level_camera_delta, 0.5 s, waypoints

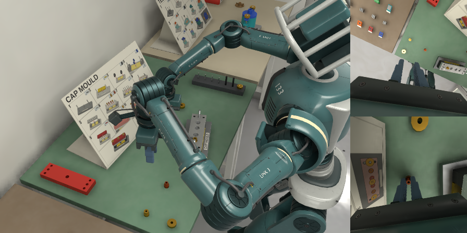R -28 1022 1096, 0 100 0, 99 0 -16, 12. L -57 744 665, 0 100 0, 16 0 99, 25. Base. Camera 1046, 0 68 74, 100 -1 0

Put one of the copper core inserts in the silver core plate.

R513481485500500500488 L500500500500501499500 B499500500
